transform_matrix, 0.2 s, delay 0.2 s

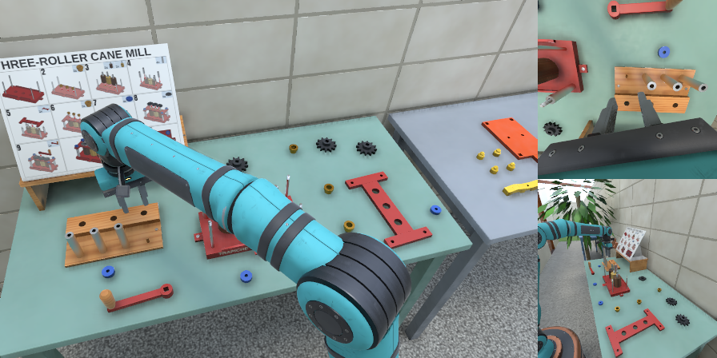R 774 127 154, 0 -1 -100, 16 99 -1, 37. Camera 127 289 869, 51 -47 -72, -65 -76 4
matrix: -0.986 0.164 -0.003 0.774 0.164 0.986 -0.008 0.127 0.002 -0.008 -1.000 0.154; gripper: 0.037

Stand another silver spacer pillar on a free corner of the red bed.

matrix: -0.986 0.165 -0.002 0.788 0.165 0.986 -0.001 0.179 0.002 -0.002 -1.000 0.117
